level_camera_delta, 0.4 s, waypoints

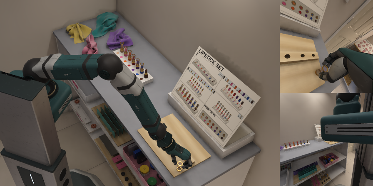R 201 1345 886, 0 100 0, 95 0 -31, 25, tips 15 27 124, 23 67 125, 6 67 125. Base. Camera 1401, 1 71 70, 100 -1 0

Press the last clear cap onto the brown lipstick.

R500500500500500500490t500505500i501496500m500495500 B500500500
